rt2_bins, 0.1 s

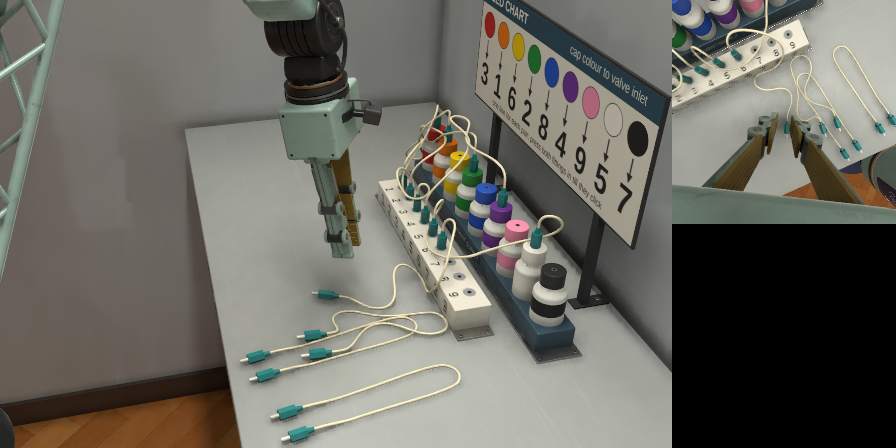R 413 -522 966, -8 -14 -99, -84 54 -1, 26. Base. Camera -559 -277 1630, 82 -19 -54, -24 -97 -1

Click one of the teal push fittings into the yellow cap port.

0 128 132 124 139 122 122 218 128 128 128
